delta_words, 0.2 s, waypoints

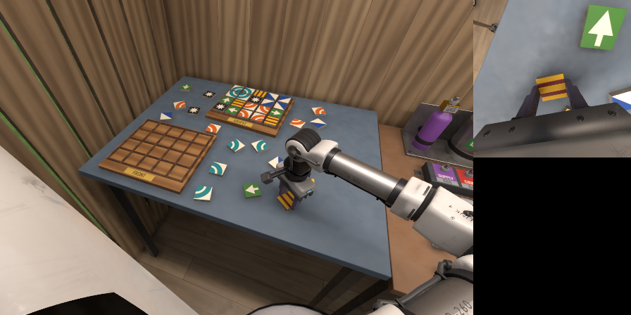R 158 590 398, 1 100 1, -50 0 87, 49. Base. Head 34 46. Camera 608, 0 72 70, 100 0 0

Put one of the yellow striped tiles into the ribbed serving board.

R up 5 close 10
